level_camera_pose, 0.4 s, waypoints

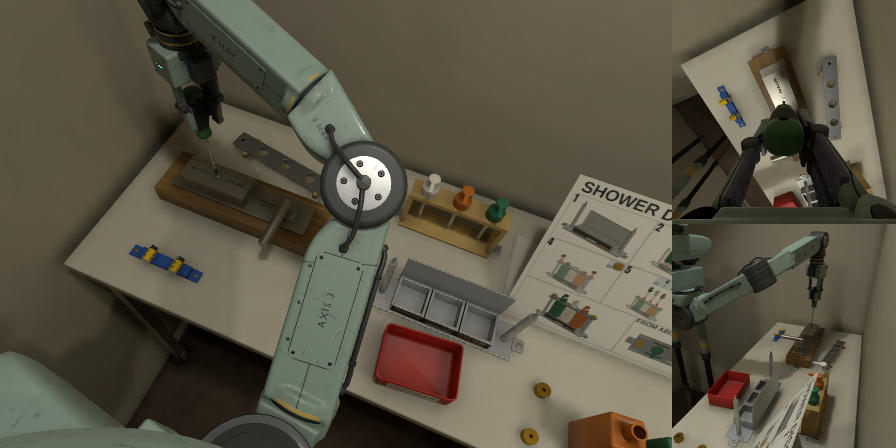R -188 543 535, 0 100 0, 71 0 71, 30. Base. Camera 797, 6 85 52, 100 -7 0
R453636384500600500571500571030 B500500500

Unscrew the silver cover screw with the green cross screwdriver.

R453636384500600500600500490021
